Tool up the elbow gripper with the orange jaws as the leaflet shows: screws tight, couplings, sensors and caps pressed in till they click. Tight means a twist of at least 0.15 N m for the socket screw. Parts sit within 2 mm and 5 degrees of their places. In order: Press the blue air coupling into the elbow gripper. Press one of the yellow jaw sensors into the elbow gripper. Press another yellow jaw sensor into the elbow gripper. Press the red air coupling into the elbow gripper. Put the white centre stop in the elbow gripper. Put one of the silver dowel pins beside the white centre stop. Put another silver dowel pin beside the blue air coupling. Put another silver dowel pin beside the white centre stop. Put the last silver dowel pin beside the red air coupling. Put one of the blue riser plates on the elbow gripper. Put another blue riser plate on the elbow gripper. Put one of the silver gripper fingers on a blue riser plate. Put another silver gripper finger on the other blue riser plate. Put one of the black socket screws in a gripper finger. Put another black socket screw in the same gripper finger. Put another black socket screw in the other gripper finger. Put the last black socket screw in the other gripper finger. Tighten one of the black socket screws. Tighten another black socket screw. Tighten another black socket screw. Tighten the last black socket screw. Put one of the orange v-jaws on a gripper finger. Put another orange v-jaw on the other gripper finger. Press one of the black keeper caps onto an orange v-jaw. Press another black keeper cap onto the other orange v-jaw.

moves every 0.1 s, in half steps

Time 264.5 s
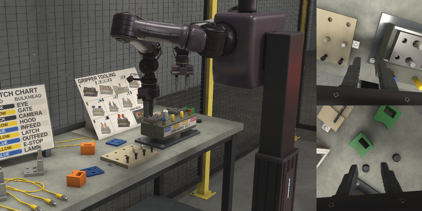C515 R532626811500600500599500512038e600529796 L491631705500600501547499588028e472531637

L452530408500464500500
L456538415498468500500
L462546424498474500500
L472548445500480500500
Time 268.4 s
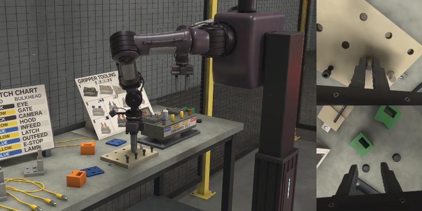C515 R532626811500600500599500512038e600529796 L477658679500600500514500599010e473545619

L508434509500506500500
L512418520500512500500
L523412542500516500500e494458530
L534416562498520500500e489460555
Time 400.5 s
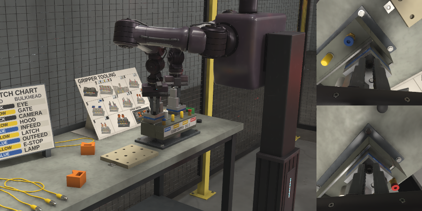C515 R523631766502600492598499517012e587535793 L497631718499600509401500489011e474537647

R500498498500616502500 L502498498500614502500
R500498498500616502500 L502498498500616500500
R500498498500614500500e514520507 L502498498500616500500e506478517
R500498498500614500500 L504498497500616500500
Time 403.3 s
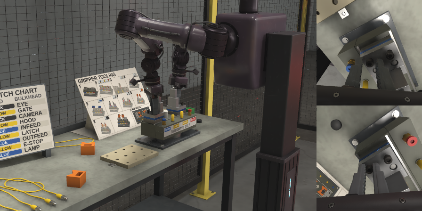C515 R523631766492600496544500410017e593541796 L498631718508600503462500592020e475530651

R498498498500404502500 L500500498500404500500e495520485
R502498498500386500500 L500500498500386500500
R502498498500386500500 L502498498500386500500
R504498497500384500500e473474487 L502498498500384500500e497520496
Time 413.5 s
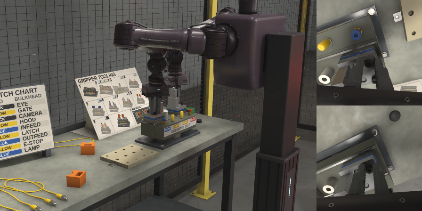C515 R523631766505600492586500551012e585532792 L497631718496600508411500455012e474540648

R501500496500596500500 L502498498500596500500
R501500496500614500500 L502498498500614500500
R501500496500616500500 L502500498500614500500e500480500
R499500496500616500500 L502500498502614500500
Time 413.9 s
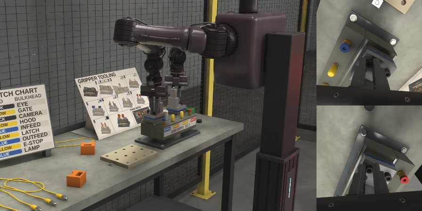C515 R523631766498600492597499474012e590537795 L497631718503600508405500532010e474536647

R499500496500616500500 L502500498502616500500e505478513
R499500496500618502500 L504500497500616500500
R500498498500608502510e507516503 L504500497500606502510
R498498498498562500509 L504500497500562500500
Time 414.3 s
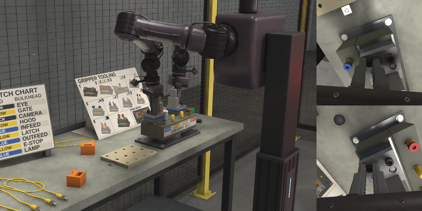C515 R523631766492600496543500410011e593542796 L497631718508600503462500593010e475530651

R498498498498508500500 L504500497500508500500
R498498498500450502500 L504500497500448500500
R498498498500404502500 L504500497500404500500
R502500498500386500500e482480493 L500500498500386500500e494524481
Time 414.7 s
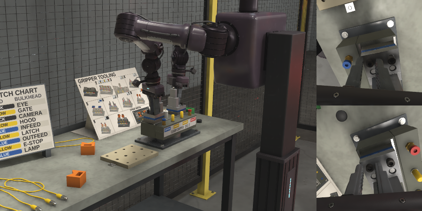C515 R523631766494600494568500427020e593541796 L498631718507600505437500577020e474533649

R502498498500384500500 L500498498500384500500
R504498499500384500500 L500496498500384500500e496518493
R504498499500386500500 L502498498500384500500
R504500497500386500500 L502500500500384500500
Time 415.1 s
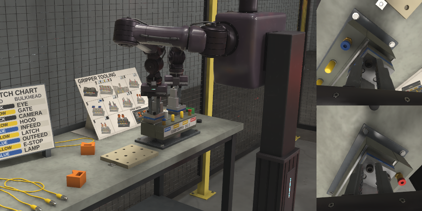C515 R523631765501600491600499507020e588535794 L497631718500600509400500499020e473537647

R502498500500394502487 L502500500500394500486e503516516
R502498500500438502500e481484488 L502498498500440500500
R502498500500492500500 L504498497500494500500
R500496498500552500500 L502496500500550502500
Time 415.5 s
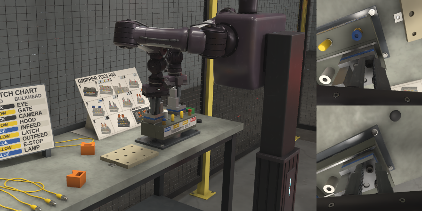C515 R523630766504600492586500551020e585532792 L497631718496600508411500455012e474538648

R504502497500596500500 L500498500500594502500
R500498498500612502500 L502498500500614500500
R500498498500616500500e518522508 L502498500500616500500
R499498496500616500500 L502498500500616500500e504478511
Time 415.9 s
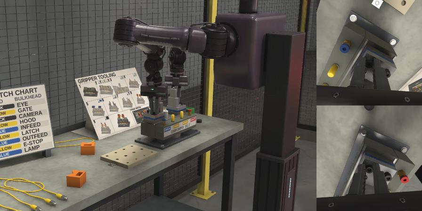C515 R523631766498600492596499473012e590538795 L497631718503600508405500532012e474536647

R499498496500616502500 L504498499500616500500
R500498498498616502500 L504498499502616500500
R498498498498606502510 L504498499502606500510e506478521
R498498498500562500508 L504498497500562500508
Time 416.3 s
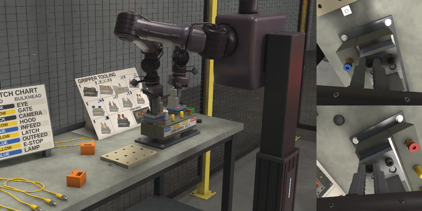C515 R523631766492600496543500410012e594542796 L497631718508600503463500593012e475530650

R498498498500508500500 L504498497500506500500
R498498498500448502500 L502500498500448500500
R498498498500404502500e489482494 L502500498500406500500
R500498498500388500500 L502500498500388500500
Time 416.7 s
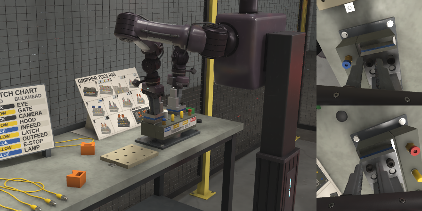C515 R523631766494600494568500427022e592541796 L497631718507600505437500577020e474533649

R502498498500384500500 L500498498500384500500e496520489
R504498497500384500500 L502498498500384500500
R504498499500384500500e470474486 L502498498500384500500
R504500499500384500500 L502500498500384500500e500518508
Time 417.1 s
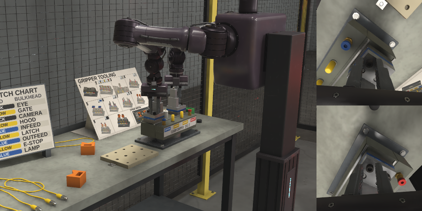C515 R523631765501600491600499507020e588535794 L497631718500600509400500499020e473537647

R500498500500394500486 L502500498500394500487
R500498498500440500500 L502500500500440500500
R502500498500494502500 L502500500500494500500
R502500498500552502500 L502498500500552500500
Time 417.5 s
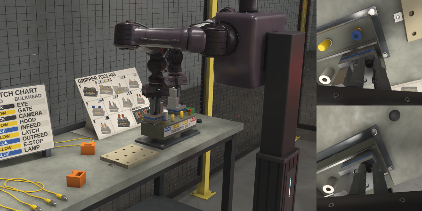C515 R523631766505600493586499551011e584532792 L497631718496600508411500455012e474540648

R502500498500596500500 L502498498500594500500e501482496
R502500498500614500500e523526512 L502498498500612500500
R500500498500616500500 L502498498500616502500
R499500496500616500500 L502498498502616500500
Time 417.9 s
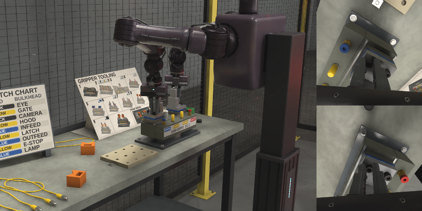C515 R523631766499600492599499484011e590537795 L497631718502600508402500522012e474536647

R499500496500616502500 L504498497500616500500e506474517
R498500498500616502500 L504496497500614500500
R498500498498606502510 L504496497500606500510
R498500498498562502500 L504496497500562500508
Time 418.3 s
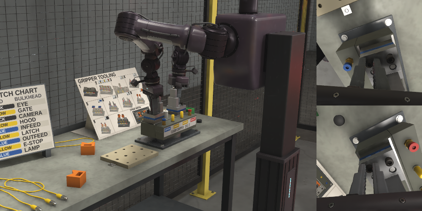C515 R523631766493600496543500410011e593542796 L497631718508600503463500593012e475531651

R498500498500516502500 L504496497500516500500
R498500498500498500500 L502496498500498500500
hold
R502498498 L502500498
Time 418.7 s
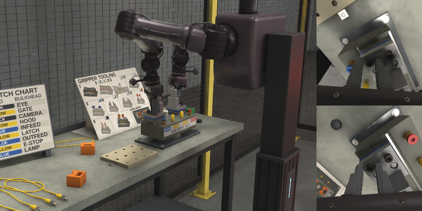C515 R523631766492600496537500407021e593543796 L497631718508600502469500595020e475530651

hold
hold
hold
R502498498500450502500e496486499 L502498500500450500500
R502498498500400500500 L502500500500402500500
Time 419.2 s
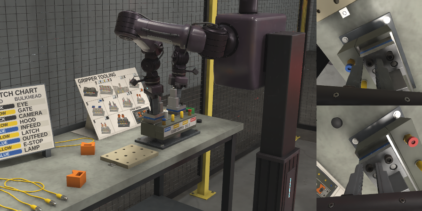C515 R523631766492600495551500414021e593542796 L497631718508600504454500589020e475531650

R502498498500386500500 L502500498500386500500e495522485
R502500498500386500500 L499500496500384500500
R502498500500386502500e475474489 L500498498500386502500
R502498500500384502500 L502498498500386500500
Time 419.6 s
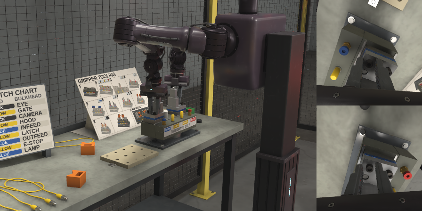C515 R523631765499600491599500484021e590537795 L497631718502600509402500522020e474536647

R502498500500384500500 L504498499500384500500
R502500500500394500486 L502500498500392500487e501514512
R502498500500440500500 L502500498500438500500
R502498498500494500500 L502500500500494500500
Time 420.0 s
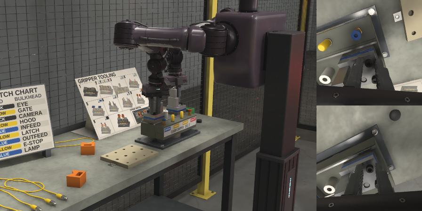C515 R523631766505600492585500553018e584532792 L497631718496600508412500452020e474539648

R504500497500552500500 L502498500500552500500
R502498498500596502500 L502496500500596500500
R501498496500614500500 L502498498500612500500
R499498496500616500500e522522510 L502498498500616500500e500478500
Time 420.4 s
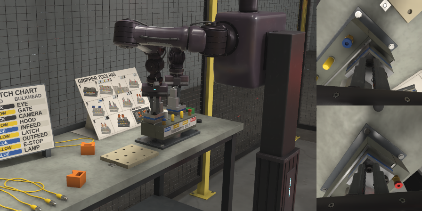C515 R523631766500600491600500495012e589537795 L497631718501600508401500511011e473537647

R499498496500616500500 L502498498500616500500
R499498496500616500500 L502498498500614500496
R498498498500616500500 L504498497502616500500e506476519
R498498498500606500510 L504498497502606500510
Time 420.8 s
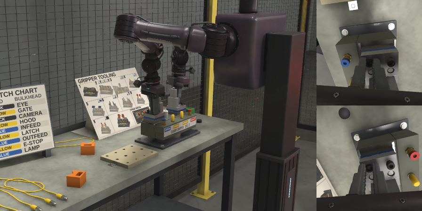C515 R523631765493600495560500420011e593542796 L497631718508600505446500584010e474532649

R500498500500562500509 L504498497500562500500
R500498500500508502500 L504498497500508500500
R500498500500448502500e496486499 L502498498500448502500
R500498498500404500500 L500498498500404502500e495518485
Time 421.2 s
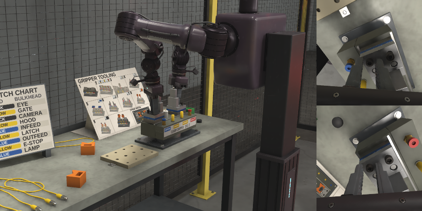C515 R523631766492600496543500410021e593542796 L497631718508600503462500593020e475532650

R501498496500386500500 L500500498500386500500
R502498498500384500500 L500500498500384500500
R502498500500384500500 L502500498500384500500e497520495
R502498500500384500500e470472486 L502498498500384500500
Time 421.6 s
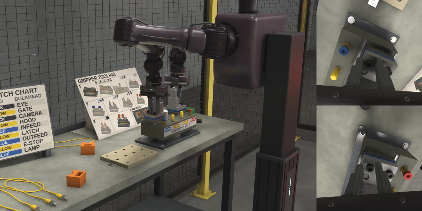C515 R523631766498600491597500474020e589537795 L497631718503600508405500532020e474536647

R504498499500386500500 L502498500500386500500
R502498500500394500487 L502498498500394500486
R502500498500438500500 L502498498500438500500e500504508
R502500498500494502500 L502500498500494500500
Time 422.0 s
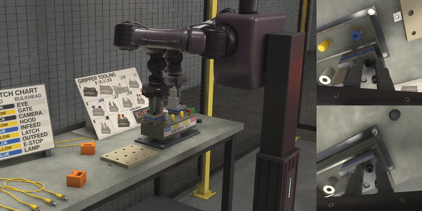C515 R523631766505600492585499553020e584532792 L497631718496600508412500453018e474539648

R502498500500552502500 L502500500500552500500
R504500499500596500500 L502500498500594500500
R500498498500614500500 L502500498500614500500e502482498
R500498498500614500500e523526512 L502500498500616500500
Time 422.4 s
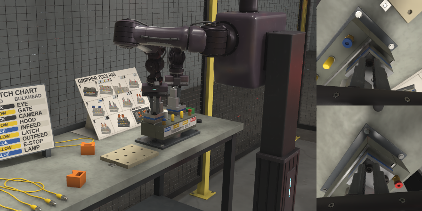C515 R523631766500600491600500495012e589537794 L497631718501600509401500511011e474537647

R500498498500614500500 L502500498500616500500
R500498498500616500500 L502500498500616500500
R500498498500616500500e509520504 L504500497500616500500
R498498498500608500510 L504500497500606500510
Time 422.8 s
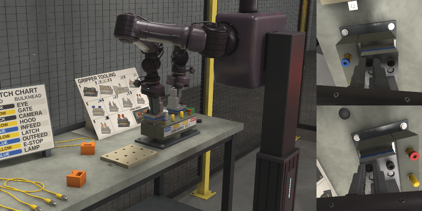C515 R523631766493600495560500420012e593541796 L497631718507600505445500584011e474532649

R500498500500564500508 L504500497500562500508e506484517
R500498500500506502500 L504500497500506500500
R502498498500448500500e491478498 L504500497500448500500
R502498498500404500500e482458492 L502498498500404500500
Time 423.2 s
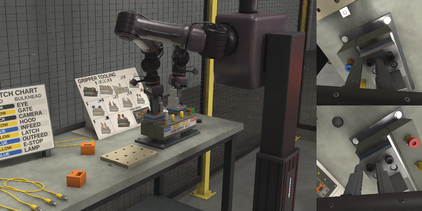C515 R523631766493600495551500414022e593541796 L497631718508600504454500589021e475531650

R502498498500388500500 L500498498500388500500e495526487
R502498498500386500500 L500500498500386502500
R502498498500384500500 L502500500500384500500e497520496
R504500499500384500500 L502500498500384500500
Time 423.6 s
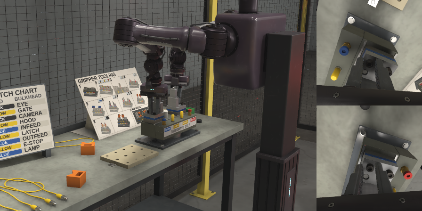C515 R523631765499600491599499484020e589534794 L497631718502600508402500522019e474537647

R502498500500384500500 L502498500500384500500
R502498498500394500486 L502498498500394500487e501516512
R502498500500438500500e481490490 L502498498500438500500
R502498500500494502500 L502498500500494500500
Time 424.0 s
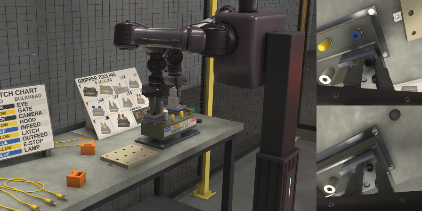C515 R523631766505600493585500553016e584530791 L497631718496600508412500452019e474540648

R504500499500552500500 L502498500500552500500e499486496
R502498498500596500500 L500496500500594502500
R500498498500614500500 L502496500500612500500
R499498496500616500500 L502498498500616500495
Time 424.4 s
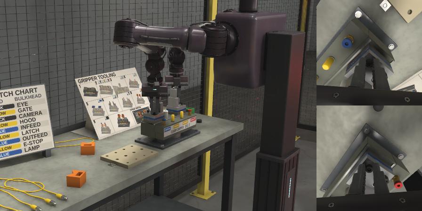C515 R523631766500600491600500496012e588535794 L497631718501600508401500510011e474537647

R499498496500616500500 L502498498502616500500e503480505
R500498498500616500500e516522507 L502498498502618500500
R500498500500616500500 L504498497500618502500
R500498500500608500510 L504498497500608502510e507474525
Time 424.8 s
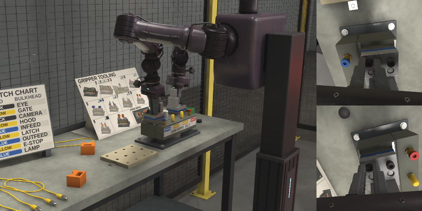C515 R523631765493600494560499420012e593540796 L497631718507600505445500584012e474533649

R500498500500564500508 L504498497500562500508
R500498500502516500500 L504498497500516500500
L501498496500498500500
R502500498500498500500
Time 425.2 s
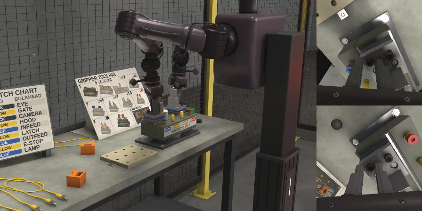C515 R523631766492600497537500407020e593541796 L497631718508600503469500595020e475530651

L502498498
hold
hold
hold
R502498498500450500500 L502500500500450500500
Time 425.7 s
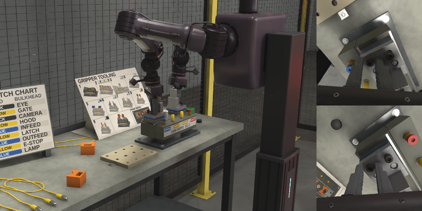C515 R523631766492600496537500407020e593541796 L497631718508600503469500595020e475530651

R502498498500402500500e489480496 L502500500500400500500
R502498498500386500500 L501500496500386500500
R502498498500384500500 L499498496500386500500e496518489
R500498498500386500500 L502498498500386500500
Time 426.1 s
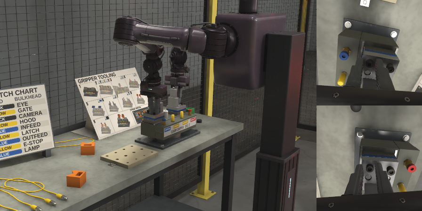C515 R523631765497600491593499464020e590537795 L497631718504600508409500543020e474535647

R502498500500386502500 L502498500500384500500
R504500499500384502500e470474482 L502500500500384500500e500518510
R502498500500392500480 L502500500500392500480
R502496498500434500500 L502498498500434500500
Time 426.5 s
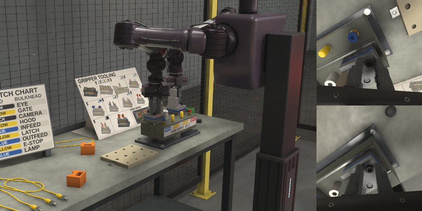C515 R523631766504600492592500538020e584531792 L497631718497600508405500468020e474539648

R502498498500478500500 L502498498500478500500
hold
hold
hold
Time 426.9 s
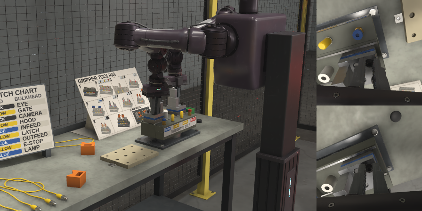C515 R523631766505600493583500555011e584530791 L497631718496600508413500450011e474540648

R502500498500508500500 L500500498500508500500
R502500498500548500500 L500500500500550500500
R502500498500592500500 L502500498500594500500e501484496
R500500498500614500500e526526517 L502500498500612500500
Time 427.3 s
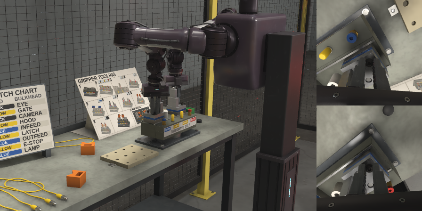C515 R523631766502600491597500522012e587533793 L497631718499600509401500484012e474538647

R500498498500618500500 L502498498500616500500
R500498498500618500500 L502498498500616500500
R499498496502616500500e516522509 L502498498502616500500
R498498498502616500500 L502498498502618500500
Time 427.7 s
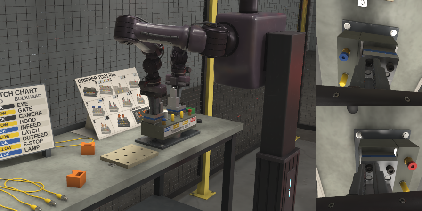C515 R523631766495600493578500438011e592539796 L497631718506600506425500566012e474534648

R498498498500608500510 L502498498500608502510
R500498500498568502508 L502498498500566502508e506482519
R500498500500524500500 L504498497500524500500
hold
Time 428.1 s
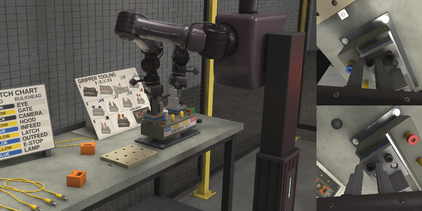C515 R523631766492600496537500407021e593542796 L497631718508600503469500595021e475530651

R502500498500500500500
hold
hold
R504498497
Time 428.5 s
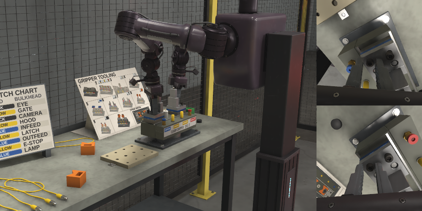C515 R523631766492600496537500407020e593542796 L497631718508600503468500595020e475530651

hold
hold
hold
R502486498500498500500e498486500 L500486498500498500500
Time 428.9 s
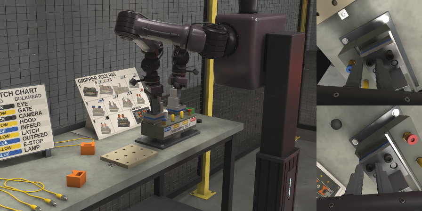C515 R523631766492600496537500407020e593542796 L497631718508600503468500595020e475530651

R504472497500492500500e495468497 L500474500500494500500
R505470497502478500500e493464495 L500470502500478500500
R509474492502462500500e495468495 L496474501498462502500
R512476489502444500500 L491476506498444502500
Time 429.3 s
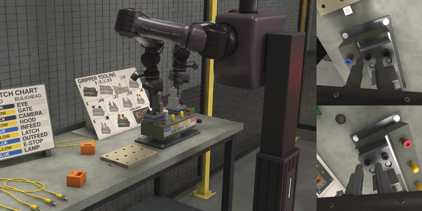C515 R524625765493600496557500418020e593534796 L496625719507600504449500586020e475528649

R516478488502430498500 L486480511500430502500
R521486485500422498500 L481488514500424500500
R523498481498422500500 L479500515500422500500e500510510
R521510483498430500500 L484510513500428500500
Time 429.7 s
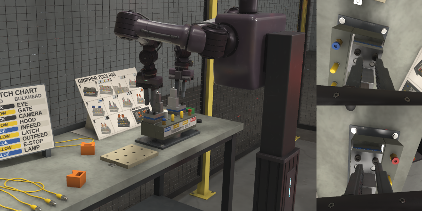C515 R528623761497600492593500463020e594531796 L492623722503600507410500543020e475530649

R516516488500438500500 L490516510502440500500
R511520492500452500500 L495520505502454500500
R505520495498464502500 L495520503502464500500
R505522497500480502500e491506498 L498522500500480500500
